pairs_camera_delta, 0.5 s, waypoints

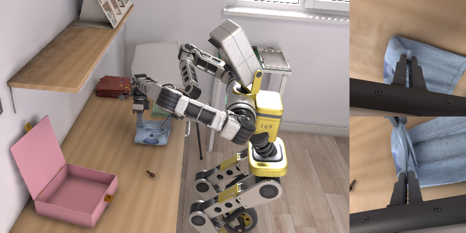R -49 43 1673, -62 74 25, 6 -27 96, 5. L -164 31 1681, -6 90 43, 8 -43 90, 6. Base. Camera 1002, 6 -85 -53

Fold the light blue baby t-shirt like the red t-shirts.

R: position x=+3 y=-18 z=+50 rotation rx=-6.0 ry=-0.6 rz=+0.2 grip=+1 | L: position x=+3 y=-18 z=+48 rotation rx=+0.1 ry=+0.0 rz=+0.1 grip=+1 | base forward=+0 left=+0 turn_left=+0.0
